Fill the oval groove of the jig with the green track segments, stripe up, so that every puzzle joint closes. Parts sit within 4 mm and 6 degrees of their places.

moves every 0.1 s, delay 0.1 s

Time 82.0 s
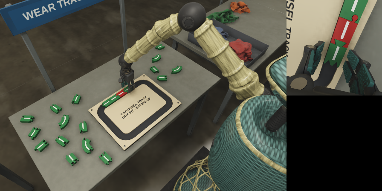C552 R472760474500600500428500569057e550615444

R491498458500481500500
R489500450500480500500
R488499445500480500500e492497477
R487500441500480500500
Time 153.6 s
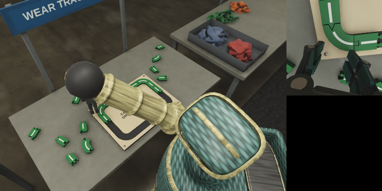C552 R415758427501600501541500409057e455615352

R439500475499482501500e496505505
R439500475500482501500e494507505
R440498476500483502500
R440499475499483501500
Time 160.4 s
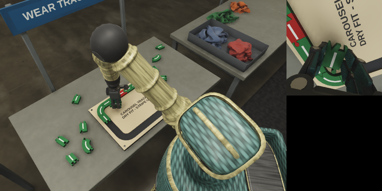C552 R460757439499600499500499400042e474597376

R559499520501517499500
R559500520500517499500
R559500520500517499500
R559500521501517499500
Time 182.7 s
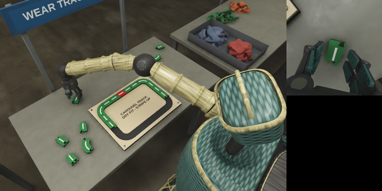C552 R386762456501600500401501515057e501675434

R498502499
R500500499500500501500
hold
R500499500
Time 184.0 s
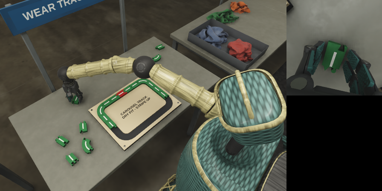C552 R386769455500600500401500513057e500678434

R500501500e501504503
hold
hold
R500499500500500500477
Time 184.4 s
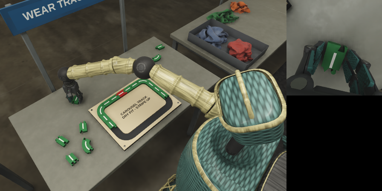C552 R386769456500600500401500513057e500680435

hold
hold
hold
R500499500
R501493499500501500500
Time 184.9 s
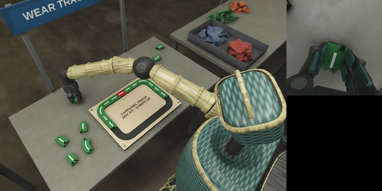C552 R386769456500600500401500513043e500680435

R502485498500503500500
R505478496500508500500
R510475492500514499500
R517479486500522499500
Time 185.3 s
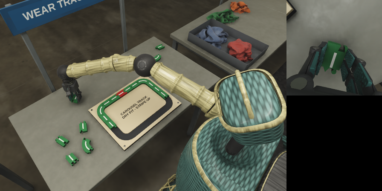C552 R387764455500600500402500519042e502675436

R524486480500529500500
R532493474500532500500
R538497468499533500500e522453501
R543499464499534499500e522453496
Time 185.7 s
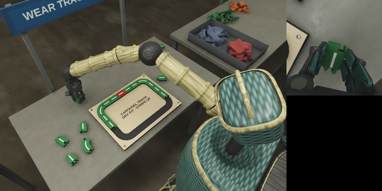C552 R397757447500600501417499556042e509656437

R545499463499534499500e520452489
R546500462500534499500e517453481
R546500461500534499500
R546500461499534499500
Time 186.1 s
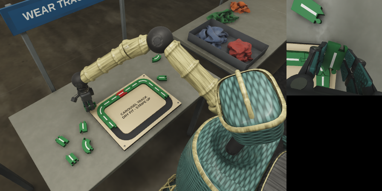C552 R416757431499600501456499590042e518634432

R546499462499534499500
R546499462499534499500
R545499462500534499500
R542500464500534499500
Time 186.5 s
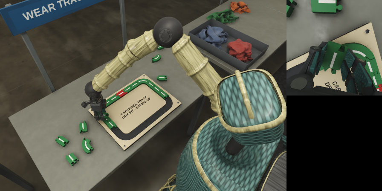C552 R437757414500600500507500600042e524616417

R538501467500533500500
R531502474500532500500
R524504480500529499500e501488470
R516505486499522499500e500495487
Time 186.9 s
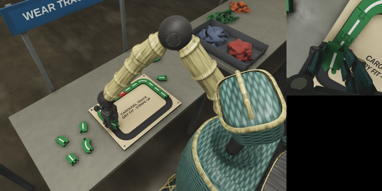C552 R454758400499600501555500584042e527604396

R509505492499514500500e500499498
R504504496500507500500e500501503
R501503498500503500500e499502502
hold
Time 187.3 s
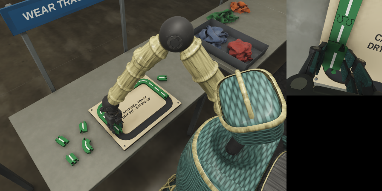C552 R459760396500600500574500568042e527603393

hold
hold
hold
R501501500
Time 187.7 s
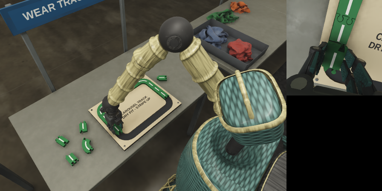C552 R459760396500600500574500567042e526603393

R501502499
R500502499
R500503500
R500506500
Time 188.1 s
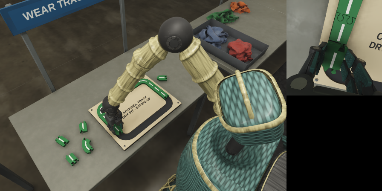C552 R459761396500600500574500568042e526603393

R500508500
R500508500
R500507500
R501506500
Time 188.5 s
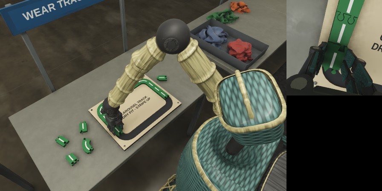C552 R459764396500600500574500568042e524605393

R500504500
R500502500
hold
hold
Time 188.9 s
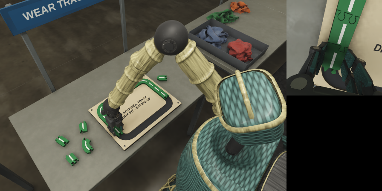C552 R459766396500600500574500568042e523606393

R500500500500500500523
hold
hold
hold
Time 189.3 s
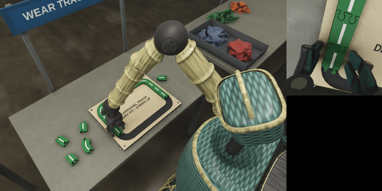C552 R459766396500600500574500568066e523606393

R500499499
R501494500
R501489501
R502485505500498500500
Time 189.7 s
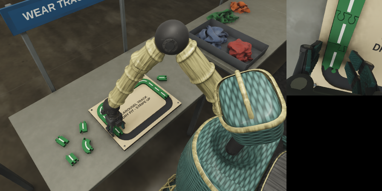C552 R459764396500600500574500568066e523606393

R505484511500494500500
R508488520500491500500
R512494529500489499500
R516498539500487499500
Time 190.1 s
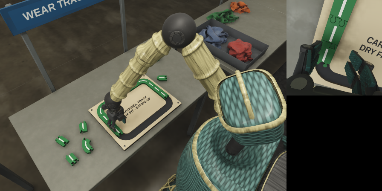C552 R462759403500600500566500575066e529602398

R520499547500486500500
R522499553500486500500e527503548
R523500555500486500500e529505549
R523501556500486500500
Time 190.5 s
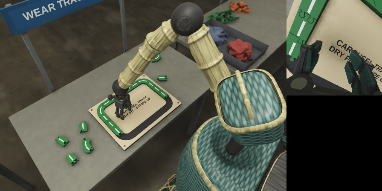C552 R470758424500600500549500587066e539602416

R523500556500486500500
R523499557501486500500
R524499557501487500500
R524500556500487500500
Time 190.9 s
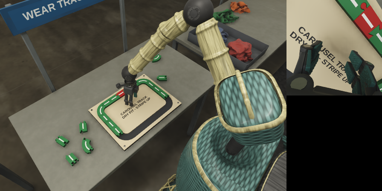C552 R480758450500600500529500596066e553606437

R523500556500486500500e537515539
R523499556501486500500e537516536
R523499557501486500500e536517532
R523500556501486499500e535519530
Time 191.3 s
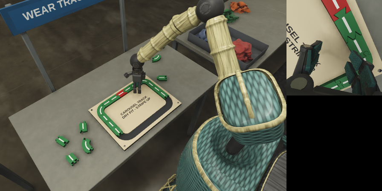C552 R491758475500600499508501600066e570612454

R523500556501486499500
R522500556501486500500
R523499556501486500500
R523499556500487500500
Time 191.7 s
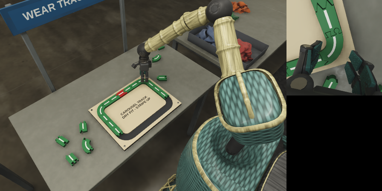C552 R501758501500600500486500599066e585622467

R522500556500487500500e529526522
R522500557501486500500e527526520
R523500556501486500500e522525517
R523499556501486500500e519525515
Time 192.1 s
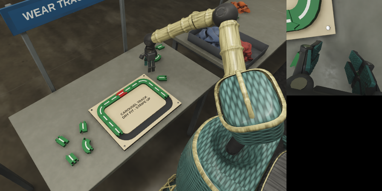C552 R511758526500600499466501594066e598633477

R522499555501486500500
R520499552501486500500
R518501547501487500500
R514503538501487500500
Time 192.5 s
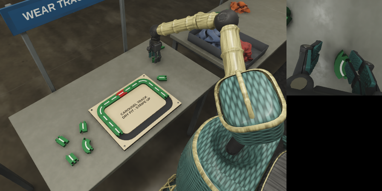C552 R522759553500600499444501583066e605647485

R511504529501488500500
R507505519501491500500
R504506511501494500500
R501505505
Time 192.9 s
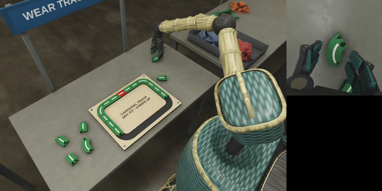C552 R526761562500600499434501575066e605652487

R500503500
R500501499
hold
hold
R499499499
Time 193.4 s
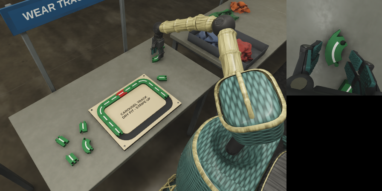C552 R526762563500600500433500574066e605653488

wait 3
R499499499
hold
R499499499500499500500
hold
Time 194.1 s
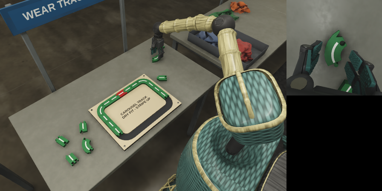C552 R526762563500600500433500574066e605653488

hold
R500503499e503505502
R499507498e502506502
R499511499
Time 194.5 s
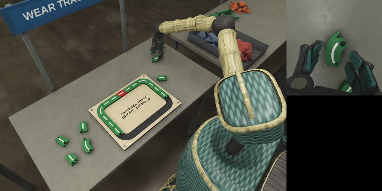C552 R526763563501600500432500573066e605654488

R499512499
R499510499
R499507499
R500503499
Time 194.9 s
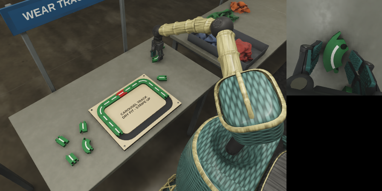C552 R526768563501600500432500573066e604657489

R500501499
hold
hold
R499499499500500500477
hold
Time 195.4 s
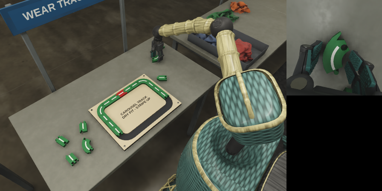C552 R526769563500600500432500573066e604657489

hold
hold
R500498499
R500492499
R500485498
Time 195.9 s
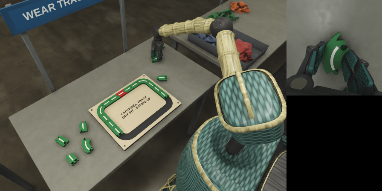C552 R526769562500600500432500573051e604657489

R498477493500501501500
R496474487500503500500
R493477478500505500500
R490485468500506500500
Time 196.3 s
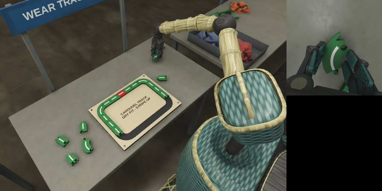C552 R525759559500600500435500576051e607649486

R487492458500506500500e504480491
R485497449499507499500e501479490
R484499444499507500500e497477489
R482499440499507500500e493476487
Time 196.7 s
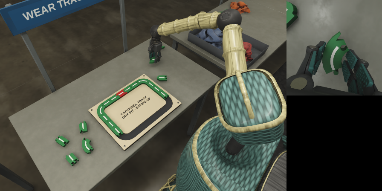C552 R520757542500600500441499581051e608642483

R482499439499507500500e489476486
R481499439499507500500e486476485
R481499439499507500500e483477485
R482499439500507500500e480478484
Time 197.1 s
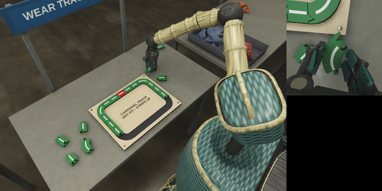C552 R512757516500600500450499587051e603630476

R482499439500507500500
R482499439499507500500
R481500440499507500500
R481500440499506500500e470481478
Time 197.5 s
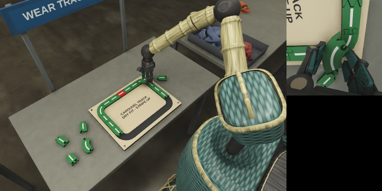C552 R504757489500600501460499592051e593620467

R481499440499506500500e470483477
R482499439499507500500e467483474
R481499439499507500500e465483472
R481499439499507500500e464484469
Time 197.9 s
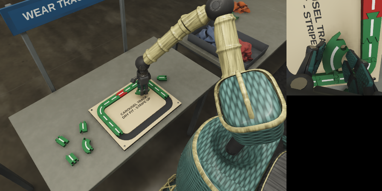C552 R497757463500600501470499595051e578611456

R481499440499507500500e464486467
R481500440500507500500e465487465
R481500440500507500500
R481500439499507500500
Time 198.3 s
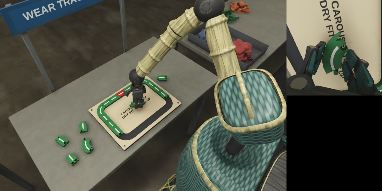C552 R489757436500600501481499598051e562603440

R480499440499507501500
R481499441499506501500
R482499444499506500500
R483501449499507500500
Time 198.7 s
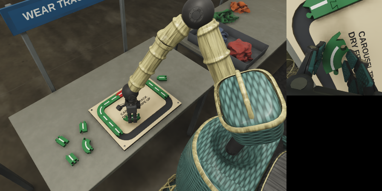C552 R481757410500600501491499600051e547599421

R486502458499507500500e479500471
R488503467499506501500e484501478
R492504479500504501500e488502485
R496505488500503500500e491503491
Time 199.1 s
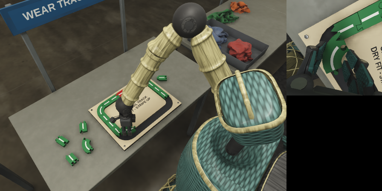C552 R475758390500600500501500600051e538598406

R498504494e495503496
R499502498
hold
R500500500
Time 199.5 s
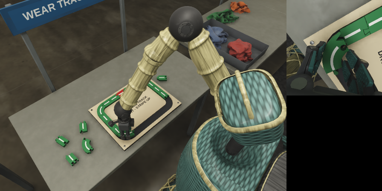C552 R474759387500600500504500600051e535599403

hold
hold
hold
hold
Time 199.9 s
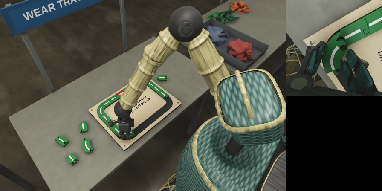C552 R474760387500600500504500600051e535599403

R500500500
R501501500
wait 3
R499500500
hold
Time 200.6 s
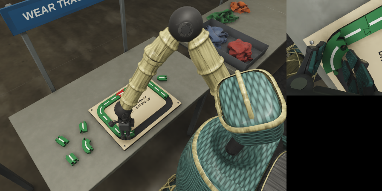C552 R475760387500600500504500600051e535599403

R499501500
R498502500500501500500
R499503500
R499504500
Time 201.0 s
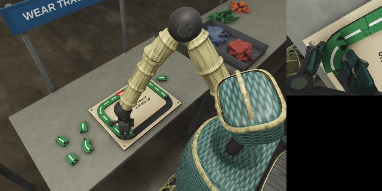C552 R474760387500600500505500600051e534600403

R500505500
R500507500
R500508500
R500508500
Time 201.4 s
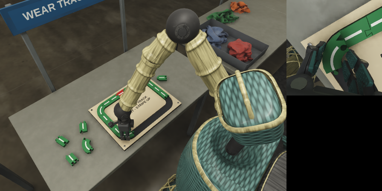C552 R474763387500600500505500600051e532601403

R500506499
R500507499
hold
hold
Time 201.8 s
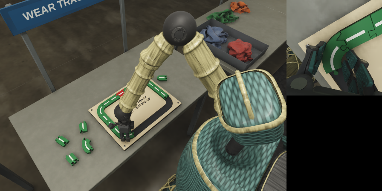C552 R474766387500600500505500600051e530603402

hold
R500500500
R500500500500500500510
R500500500500500500508
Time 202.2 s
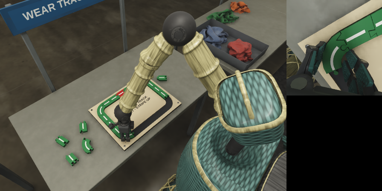C552 R474766387500600500505500600051e530603402

hold
hold
R500499500
R500494500500499500500
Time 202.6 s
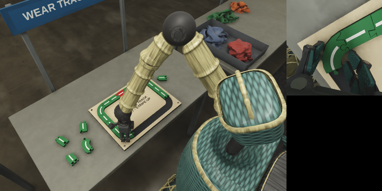C552 R474766387500600500505500600059e530603402

R499489499500498501500
R495485499500493501500
R490484499500486500500
R482488499500477499500
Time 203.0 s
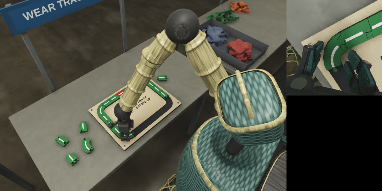C552 R473762387499600500500500600059e533601403

R473494498500470500500
R465498498500466500500
R458500497500465500500
R452500496500465500500e481535531
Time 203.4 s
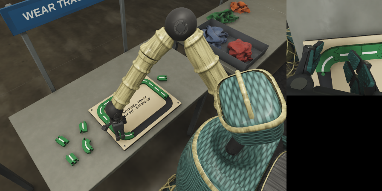C552 R462758386500600500458500591059e532607414

R450501496500465500500e479538527
R449501496500464501500
R449500495500464501500
R449499495500465501500
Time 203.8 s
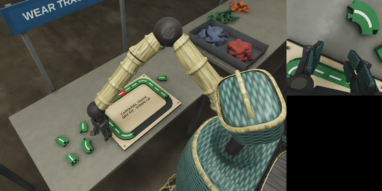C552 R440758385500600500417500556059e522623426

R449500495500465501500
R449501495500464501500
R449500495500464501500e474542500
R449500495500464501500
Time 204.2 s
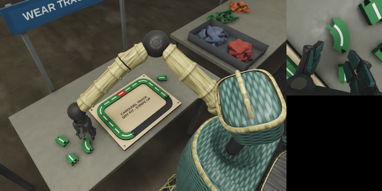C552 R415758382500600500400500497059e508645428

R450501495500464501500
R453501495500464501500
R456501495500465501500
R464503495500467502500e480532484
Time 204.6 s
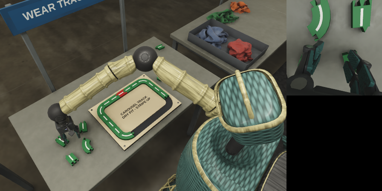C552 R396758381501600500413501451059e500659424

R472505496500469502500e485527487
R482506498500476501500e490519490
R489506498501484501500e494512493
R495505498501492501500
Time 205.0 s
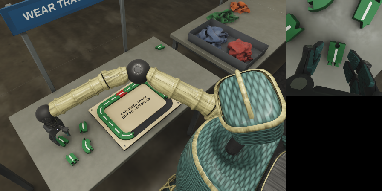C552 R383760380501600499442500418059e493671418

R498504499
hold
hold
hold
